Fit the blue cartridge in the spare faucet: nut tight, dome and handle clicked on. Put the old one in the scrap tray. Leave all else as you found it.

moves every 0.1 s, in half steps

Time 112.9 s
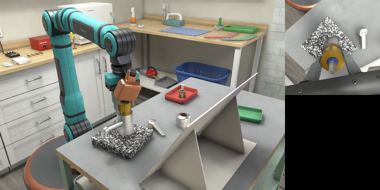C526 R480607447500600500593500536051

R498498502500628500500
R498498502500630500500
R498498502500630500500
R498498502500630500500
R498498502500628500500
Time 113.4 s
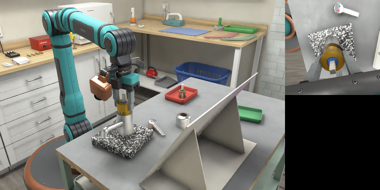C526 R480607447500600500585500447051

R498498502500628500500
R498498502500628500500
R498498502500630500500
R498498502500630500500
R498498502500630500500
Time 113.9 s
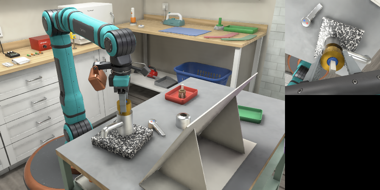C526 R480607447500600500488500401051

R498498502500622500500
R498498502500584500500
hold
hold
hold
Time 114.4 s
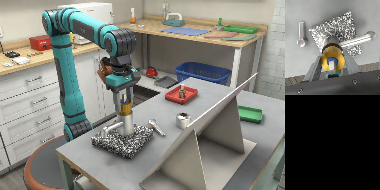C526 R480607447500600500435500424051

hold
R498496502500498500511
R498496502500488500500
R498496502500450500500
R498498502500408500500
R500498502500380500500
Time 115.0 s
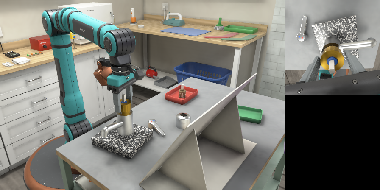C526 R480607447500600500458500409062

R500498502500372500500
R500498502500372500500
R498498502498372500500
R498498502498372500500
R498498502498370500500
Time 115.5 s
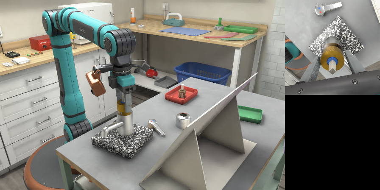C526 R480607447500600500556500417062

R500498502500370500500
R500498502500370500500
R498498502500372500500
R498498502498372500500
R498498502500370500500
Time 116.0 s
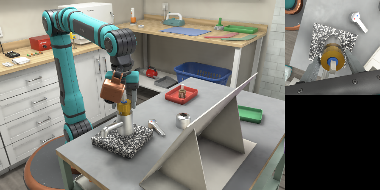C526 R480607447499600500600500505062

R498498502500370500500
R498498502500370498500
R498498502500372498500
R498496502500372498500
R500498502500372500500
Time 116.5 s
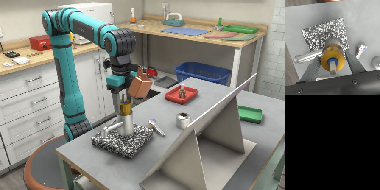C526 R480607447500600500547500588062

R500498502500370500500
R500498502500370500500
R498498502500370500500
R498498502500372500500
R498498502500372500500
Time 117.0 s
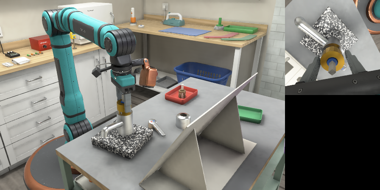C526 R480607447500600500457500590062

R500498502502378500500
R500498502502416500500
hold
R498496500500492500500
hold
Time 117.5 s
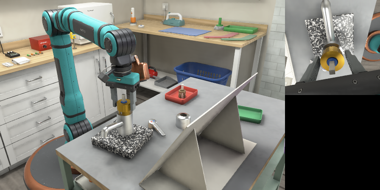C526 R480607447500600500410500543062

hold
R500498502500502500460
R500498502500510500460
R498498502500548500460
R498498502500592500490
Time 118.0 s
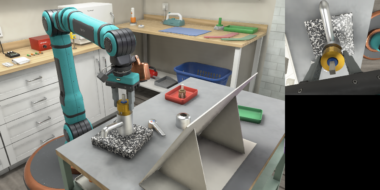C526 R480607447500600500414500552051

R498498502500620500490
R498498502500628500490
R500498502500630500500
R500498502500630500500
R500498502500630500500
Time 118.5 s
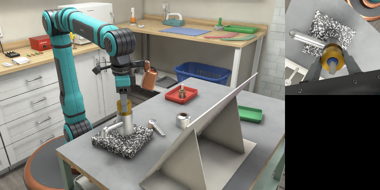C526 R480607447500600500497500600051

R500498502500630500500
R500498502500630500500
R500498500500628500500
R498498500500628500500
R498498500500628500500
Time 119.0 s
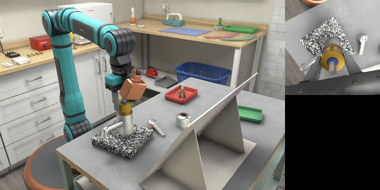C526 R480607447500600500578500563051

R498498500500630500500
R498498500500630502500
R498498500500630502500
R498498500500630502500
R498498500500628502500
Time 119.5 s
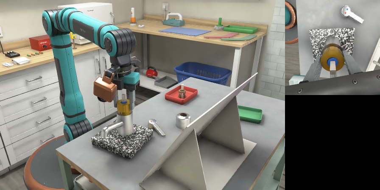C526 R481607447500600500590500456051

R498498500500628502500
R496498500500628500500
R496498500500630500500
R496498500500630500500
R496498502500630500500
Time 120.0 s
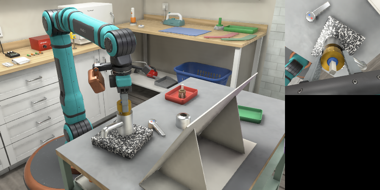C526 R481607447500600500519500402051

R496498502500630500500
R496498502500622500500
R496498502500584500500
hold
hold
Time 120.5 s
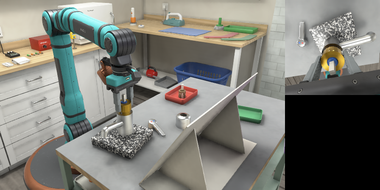C526 R481607447500600499436500423051

hold
hold
R498498502500500500500
hold
hold
hold
R498498502500500500500
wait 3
R498498502500496500510
R496498502500488502500
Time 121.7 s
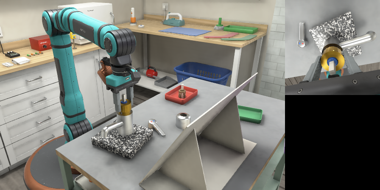C526 R481607447500600500435500424057

R498498502500450502500
R498498502500408500500
R500498502500380500500
R498498502500372500500
R500498502500370500500
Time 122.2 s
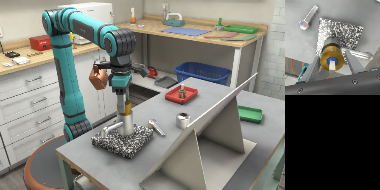C526 R480607447500600500487500401061

R498498502500370500500
R498498502500370500500
R498498502498372500500
R500498502498372500500
R500498504500372500500
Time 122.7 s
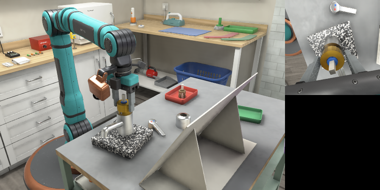C526 R480607447500600500585500447061

R498498504500370500500
R498498502500370500500
R498496502500370500500
R500496502500372500500
R500498502500372500500
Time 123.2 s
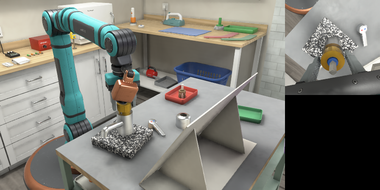C526 R480607447499600500589501545061

R498498502500372498500
R498498502500370498500
R498498502500370500500
R500498502500370500500
R500498502500372500500
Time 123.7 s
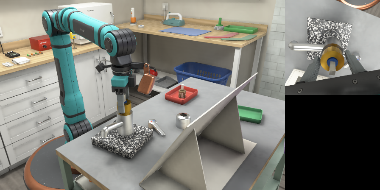C526 R480607447500600499507501600061

R498498502502372500500
R498498502500372500500
R498498500500370500500
R498498502500378500500
R498498502502416500500
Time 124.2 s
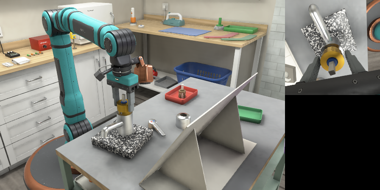C526 R480607447500600499424500565061

R500498502
R500498500500490500500
hold
hold
R498496504500504500460
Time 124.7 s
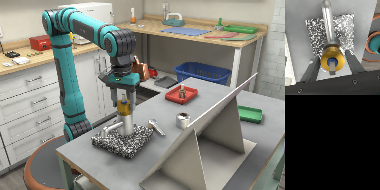C526 R480607447500600500409500542061

R498498502500512500460
R498498502500546500460
R498498502500582500490
R498498502500608500490
R498498502500616500490
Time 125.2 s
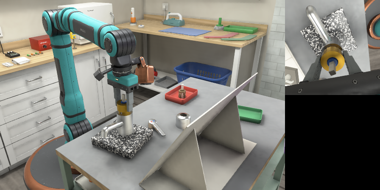C526 R480607447500600500429500570051

R500498502500618500500
R500498502500618500500
R500498502500616500500
R500498502500616500500
R498498502500616500500
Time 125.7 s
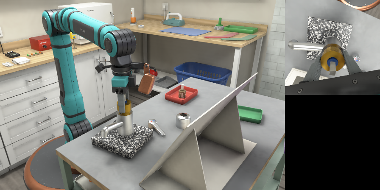C526 R480607447500600500523500597051

R498498502500612500500
R498498502500586500500
R498498500500556500500
R498498500500534500500
R498498500500530500500
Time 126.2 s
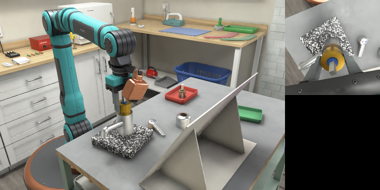C526 R480607447500600500575500566052

R498498502498530500500
R498498502498526500500
R498498502500518500500
hold
hold
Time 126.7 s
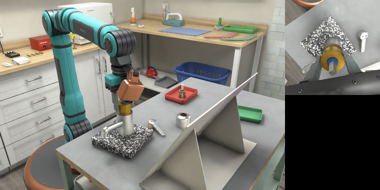C526 R480607447500600500584500554051

hold
hold
R498498500500536500500
R498498500500562500500
R498498500500558500500
hold
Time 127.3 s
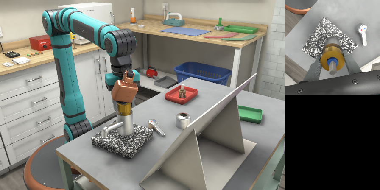C526 R480607447500600500595500532052

R498498502
hold
hold
R498498502500504500521
hold
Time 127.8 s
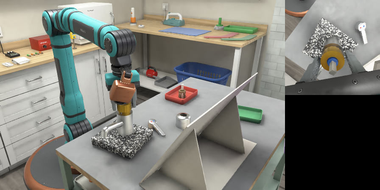C526 R480607447500600500596500528071

hold
hold
hold
hold
R498468502500500500510
R498436502498500500500
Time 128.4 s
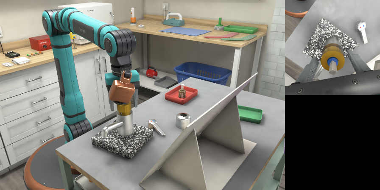C526 R480606447500600500596500527083

R500400502496498500500
R504390504494496498500
R523412512486486495500
R544450524479478492500
R567488538471472490500
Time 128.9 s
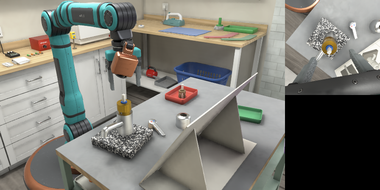C526 R484587448503600492594500534082

R583510547471470488500
R592524554471468486500
R596532554471468482500
R596540556472468480500
R592544554474470478500
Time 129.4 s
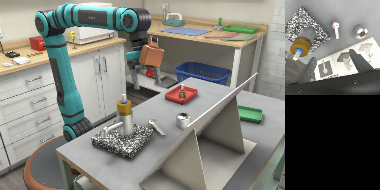C526 R502591458516595474584501554082

R586550551476470478500
R579558544476470478500
R569564540476468476500
R559572535478468474500
R550580528480468472500
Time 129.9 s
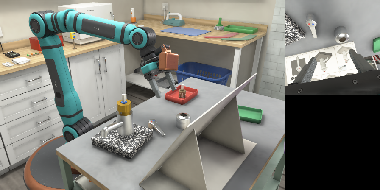C526 R522606469541583462567501574082

R538588523480470472500
R527586516482472474500
R515578511486476479500
R506550504493484485500
R500524500497494492500
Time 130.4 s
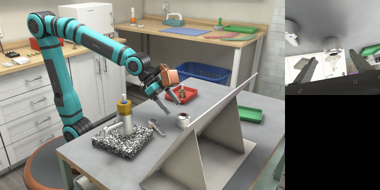C526 R529624473562570463551501586082

R498504500
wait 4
R498498500
hold
hold
hold
R513516491
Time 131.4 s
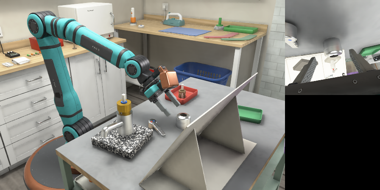C526 R529625472563569463551500586082

R530534480
R546552472
R551554470
R542546475
R532534480
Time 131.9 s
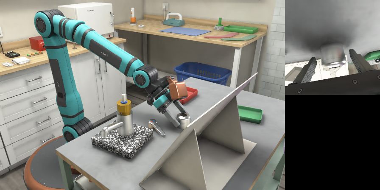C526 R538635467562569463551500586082

R517516489
hold
hold
hold
hold
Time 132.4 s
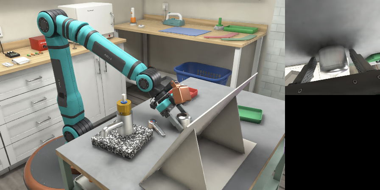C526 R540637465563569463551500586082

R498498502500500500460
R498498502500500500460
R498498502500500500460
R498498500500500500460
R498494500500500500490
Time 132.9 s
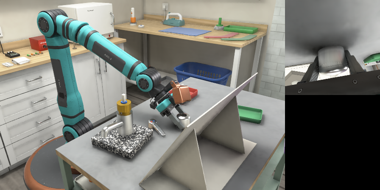C526 R540637465563569463551500586057

R498470500500500500490
R494442500500500500490
R475416492500504500500
R453406484500508500500
R430404476500512498500
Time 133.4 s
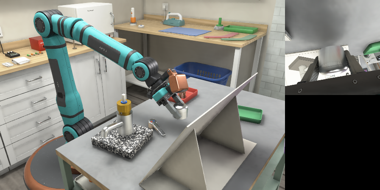C526 R537625464562569462552500585057

R416412471500514500500
R410416469500516500500
R408418467500516500500
R408420467498516500500
R408420467498516502500
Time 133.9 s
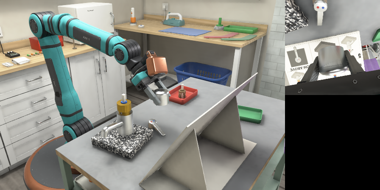C526 R515604456557568455562499578057

R408420467498516502500
R406420466500518502500
R404420466500518500500
R404424466500518500500
R401430464500520500500
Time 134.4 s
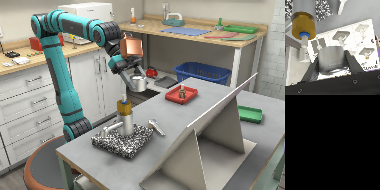C526 R494586448551568448572499569057

R403450464500522502500
R428506474498518502500
R463564487498512502500
R488590495
R496576500500502500500
